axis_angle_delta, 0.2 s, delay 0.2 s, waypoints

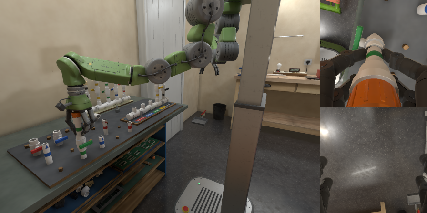R 260 -544 248, 0 0 -100, 99 -16 0, 126, tips 18 -74 147, 18 74 147, -18 74 147, -18 -74 147. L 420 550 128, -1 1 -100, 97 26 0, 16, tips 19 16 146, 18 -15 144, -18 -6 143, -18 8 143. Base. Camera -163 874 417, 52 -79 -31, -84 -54 -2

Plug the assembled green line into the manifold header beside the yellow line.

right position: 0.2 0.4 0.2; rotation: -0.57 0.82 -0.02 0.1; middle: 0.0 0.0 0.0
left position: 0.0 0.0 2.0; rotation: -0.99 -0.10 0.05 0.9; gripper: 0.1; thumb: 0.0 -0.8 -0.3; index: 0.0 1.2 -0.3; middle: 0.0 0.2 -0.1; ring: 0.0 -0.3 -0.1
base: 0.0 0.0 0.0
